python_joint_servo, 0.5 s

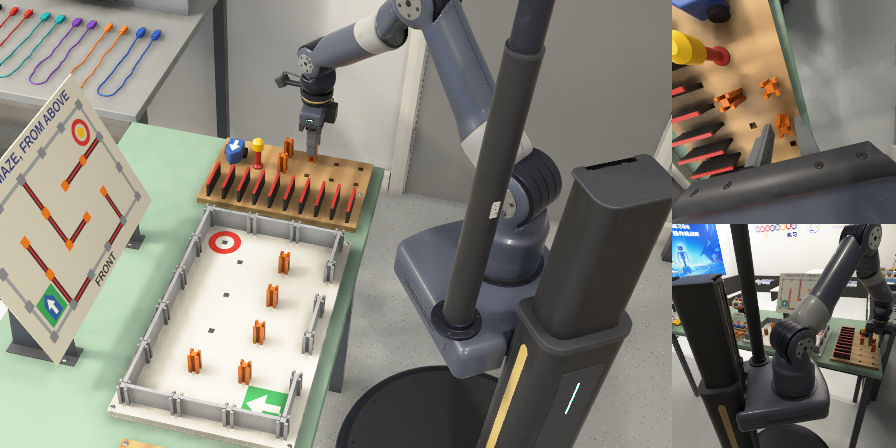R joints -26 50 80 0 50 -32, 511 216 43, 0 0 -100, 85 -53 0, 31. Torso joints 507. Base. Camera -840 743 1168, 67 -30 -68, -35 -94 7
arm.servo_j([-0.446, 0.869, 1.394, 0.001, 0.877, -0.563])
arm.gripper.move(0.031)
torso.move(0.507)
base.move(0.000, 0.000, 0.000)

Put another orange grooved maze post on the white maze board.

arm.servo_j([-0.447, 0.884, 1.393, 0.000, 0.865, -0.562])
arm.gripper.move(0.000)
